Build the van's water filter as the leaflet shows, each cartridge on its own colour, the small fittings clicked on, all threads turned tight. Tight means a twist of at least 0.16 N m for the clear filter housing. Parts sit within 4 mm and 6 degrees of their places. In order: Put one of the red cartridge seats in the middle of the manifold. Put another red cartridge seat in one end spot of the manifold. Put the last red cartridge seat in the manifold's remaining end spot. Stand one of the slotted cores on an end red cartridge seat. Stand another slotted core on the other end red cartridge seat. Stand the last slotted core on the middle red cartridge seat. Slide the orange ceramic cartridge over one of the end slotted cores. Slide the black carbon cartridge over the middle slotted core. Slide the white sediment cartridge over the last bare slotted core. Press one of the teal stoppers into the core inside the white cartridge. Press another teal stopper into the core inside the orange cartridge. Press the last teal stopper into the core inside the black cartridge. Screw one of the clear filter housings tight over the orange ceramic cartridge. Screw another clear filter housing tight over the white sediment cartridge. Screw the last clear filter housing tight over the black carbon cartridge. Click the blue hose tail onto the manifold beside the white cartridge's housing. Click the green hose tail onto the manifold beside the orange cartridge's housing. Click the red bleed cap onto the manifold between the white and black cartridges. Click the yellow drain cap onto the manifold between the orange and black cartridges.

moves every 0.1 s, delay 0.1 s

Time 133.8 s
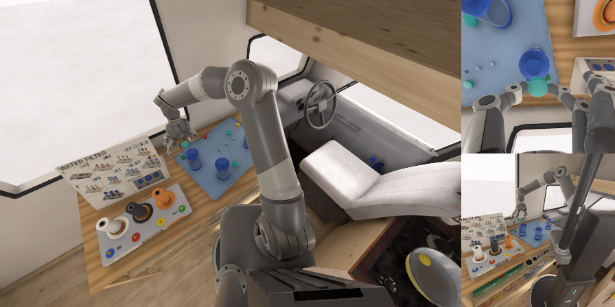C557 R432669374500600500411500455036t500469676i530595676m500528678r470596676e510554332

R460501449
R461501449499499501500
R461501449
R461501450500499500500
R460501450500499500500
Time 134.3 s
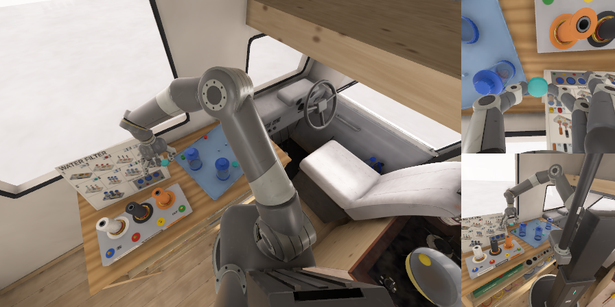C557 R410670345500600500412500453036t500469676i530595676m500528678r470596676e496553324

R460501449
R460501450500499501500
R460501450500498501500e470513484
R460500450e470515483
R461501450
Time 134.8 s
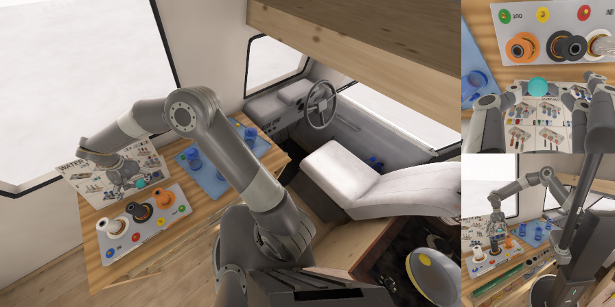C557 R388671317500600500413500451036t500469676i530595676m500528678r470596676e478558315

R461501449
R460502449500499501500
R461502450
R463502453500499500500
R467502458
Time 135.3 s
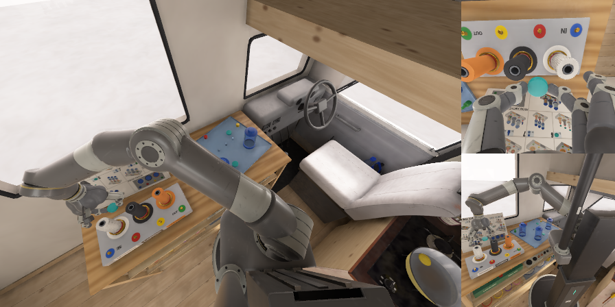C557 R366672289500600500413500451036t500469676i530595676m500528678r470596676e460569300

R476503469
R486503481
R494502492
hold
hold
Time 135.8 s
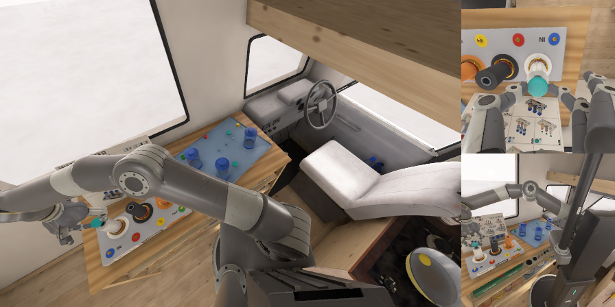C557 R356673277501600500413501450036t500469676i530595676m500528678r470596676e450578288

hold
hold
hold
hold
R501505500499500501500t500520493i500501499m500470488
R501510500t500524491i500501500m500464485
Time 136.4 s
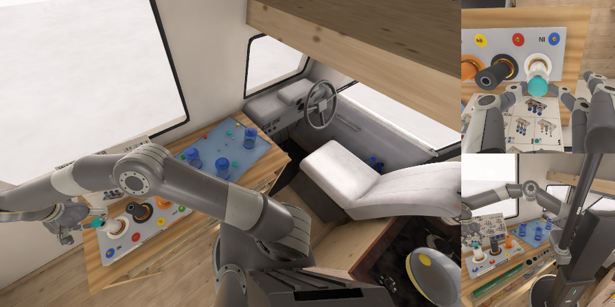C557 R356673277500600500413500450036t500469676i530595676m500528678r470596676e451578289

R501511501499500500500t500525491m500463484
R500510500
R500507500i500499500
R500506500
R500506500
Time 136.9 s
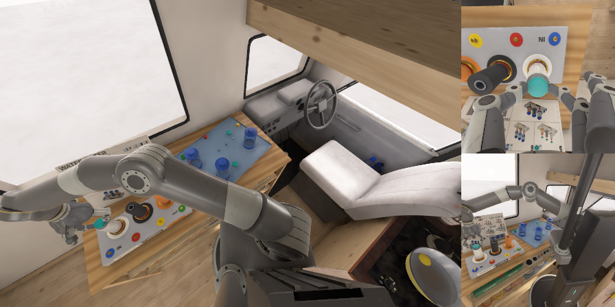C557 R356678277499600499413499450035t500470675i530595676m500527678r470596676e450580290

R500506500
hold
R501505500
hold
hold
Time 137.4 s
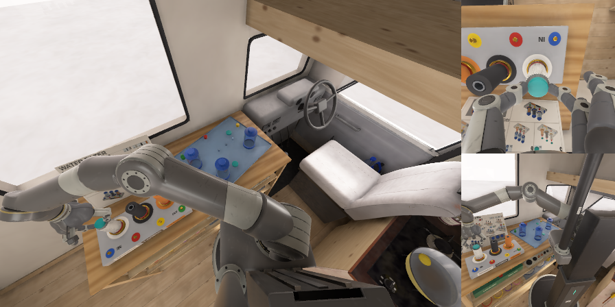C557 R356679277499600499413499450035t500470675i530595676m500528677r470596676e450580290

hold
R500502500t500518494m500471489
R500500500t500506498m500490497
Rt500499500m500501500
R501499500t500498500m500502500
R501496500t500497500m500502500
R500492500m500501500
R500489500
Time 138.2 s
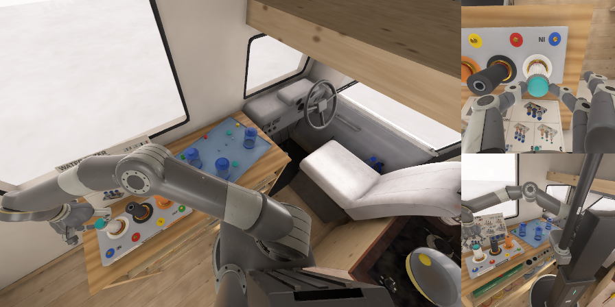C557 R356678277500600499413499450040t500467675i530595676m500531678r470596676e450580290

R501489500i500508496m500502500r500508496
R500493500i500519490r500518490
R500497500i500520489r500520488
R500499500t500499501i500516489m500501500r500518488
Ri500512490r500513490
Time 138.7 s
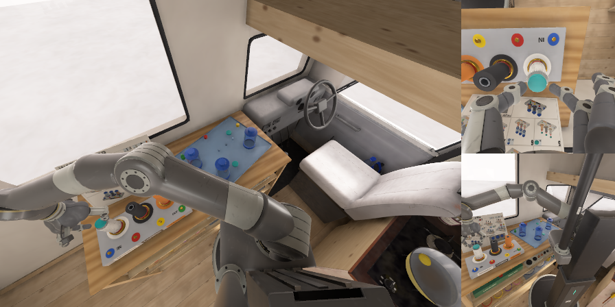C557 R356674277499600499413499450044t500466675i530611668m500532678r470610668e451578290

Ri500509493
Ri500507495r500505496
Rt500504500m500496500
Rt500505500m500495500
R501499500500501500500t500505500
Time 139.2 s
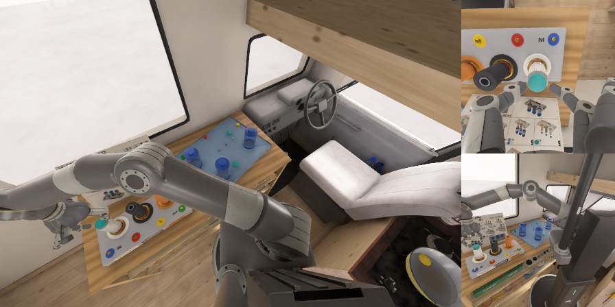C557 R356674277500600499413499450044t500465676i530624657m500532678r470625657e451578289

Rt500505500i500501499m500495500
Rt500505500m500495500
Rt500505500m500495500
R500500500t500505500m500495500
Rt500505500m500495500
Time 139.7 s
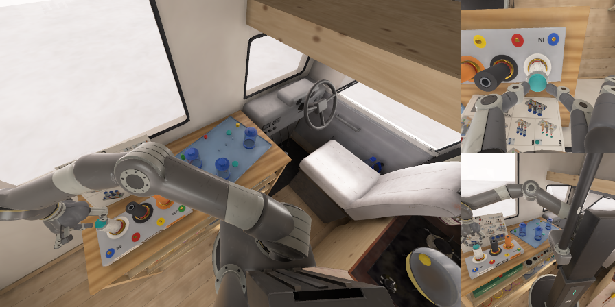C557 R356673277500600499413499451029t500472676i530623659m500524678r470624657e451578289

Rt500505500m500495500
R500501500500499500500t500505500m500495500
R500502500t500505500m500495500
R501504499t500505500m500495500
R501505499t500505500m500495500
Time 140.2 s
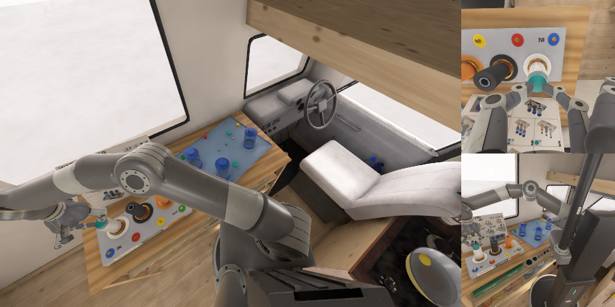C557 R356674277500600499413499450015t500479676i530623659m500517678r470624657e451578289

R501509500t500501500m500496500
R500513500m500496501
R500516500t500499500m500497501
R500517500m500498501
R501520500m500498502
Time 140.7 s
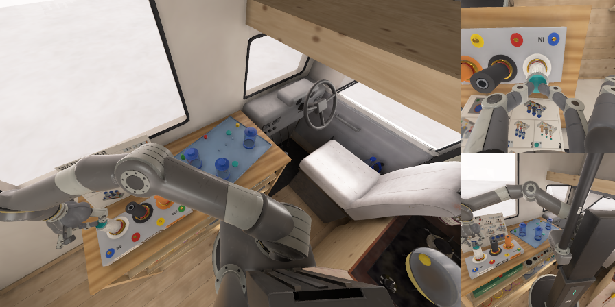C557 R355676277499600499413499450006t500480676i530623659m500509677r470624657e450579290

R500522500m500502502
Rt500513495i500499500m500486493r500498501
Rt500526488i500496503m500469480r500495504
Rt500534481i500493506m500459468r500493506
R498519499499499500500t500531483i500494505m500462471r500492506
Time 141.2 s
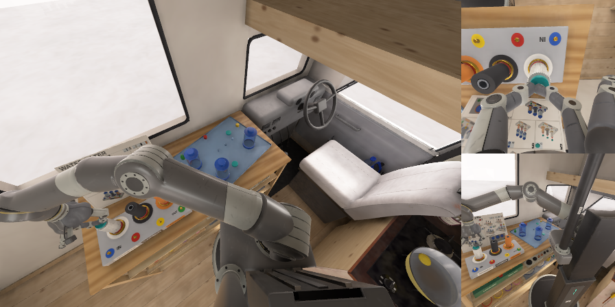C557 R355677277500600500413500451000t500484673i530619662m500501673r470622659e449580289

Rt500531484i500495504r500492506
Rt500530485i500495503m500463473r500492506
R498517498r500494504
R497508498t500519492i500502498m500477485r500499500
R497500498t500497500i500511492m500507500r500509493
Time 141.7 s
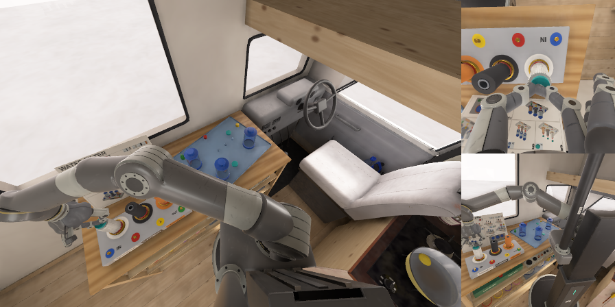C557 R356677277500600500413500450000t500485672i530609669m500501672r470611668e448580289

R498499499t500481503i500514489m500530505r500515489
R500499500t500479503i500512490m500532505r500512491e502499506
R501495500t500480503m500528505r500507495
R500495500t500490501m500520503
R499496500m500509502
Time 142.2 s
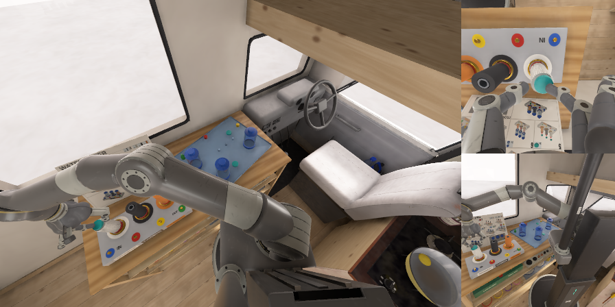C557 R356675276500600499413500450039t500467675i530621661m500529677r470624658e450580290

Rt500499500i500505496m500501500
R501499500m500497500
Ri500503497
hold
hold
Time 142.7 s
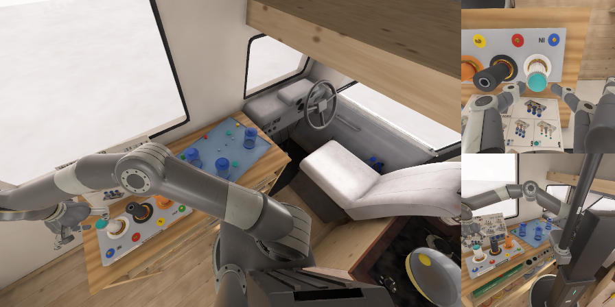C557 R356674276500600499413499450049t500463676i530625657m500535678r470624658e451579290

R500500500500501500500t500504500m500496500
Rm500495500
Rt500504500m500495500
Rt500504500m500495500
Rt500504500m500495500
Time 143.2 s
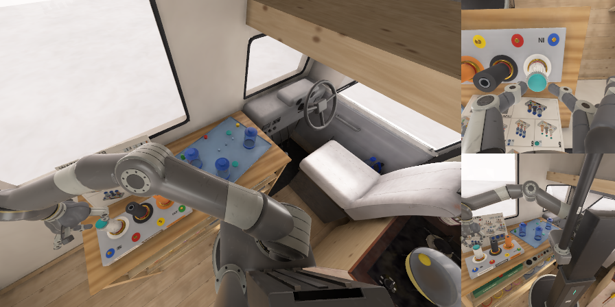C557 R356674276500600499413499451041t500467676i530625657m500530678r470624658e451579290

Rt500504500m500495500
Rt500504500m500495500
Rt500504500m500495500
Rt500504500m500495500
Rt500504500m500495500
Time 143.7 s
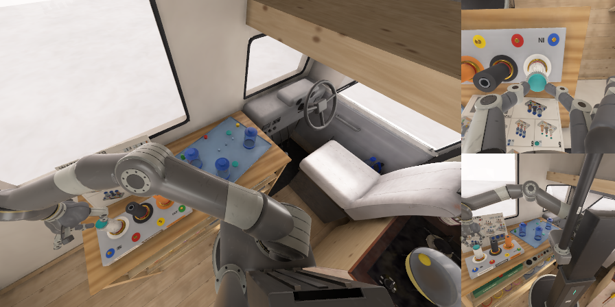C557 R356674276500600499413499451027t500473675i530625657m500522678r470624658e451579290

Rt500504501m500495500
Rt500504501m500495500
Rt500504500m500495500
Rt500505500m500495500
Rt500506500m500495500
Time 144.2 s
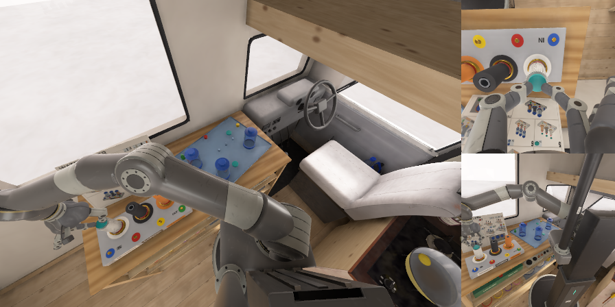C557 R356674276500600499413499451014t500478676i530625657m500515678r470624658e451579290

R500501500500499500500m500495500
R501503501t500505500m500495500
R501505500t500505500m500495500
R500507500t500505500
R501512500t500505500
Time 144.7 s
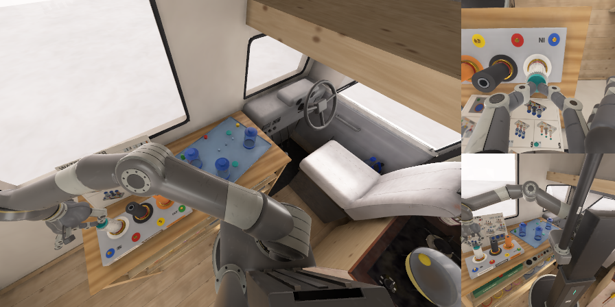C557 R356675276500600499413499450000t500485676i530625657m500508678r470624658e450579290

R501516500t500505500
R500521500t500501500m500499500
R499524499t500513494i500496503m500479490r500499501
R499526499t500525486i500493506m500461475r500495504
Rt500533480i500493506m500451462r500492507
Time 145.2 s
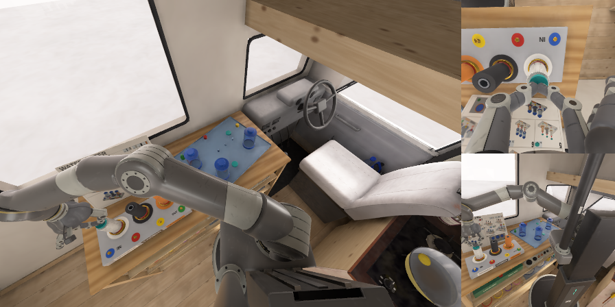C557 R355676277500600499413499450000t500489674i530623658m500506677r470623658e448580290

Ri500492506m500452463r500492507
Ri500492506m500453464r500492506
Rt500530483i500492506m500453465r500492506
Rt500496503i500510492m500501502r500511491
Rt500498503
